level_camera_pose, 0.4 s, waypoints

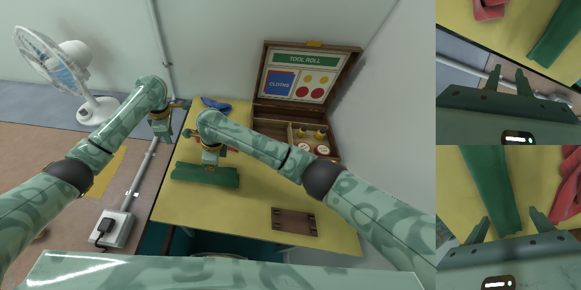R -16 538 303, 0 100 1, 16 -1 99, 85. L -181 506 399, 0 100 -1, 8 -1 -100, 32. Base. Head 3 54. Camera 1381, 0 81 58, 100 0 0
R496635326500600501516499599085 L455627350500600499508499400032 B500500500 E500500

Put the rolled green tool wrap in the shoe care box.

R490636323500600500515500599085 L450625351500600499511499401034 E501500
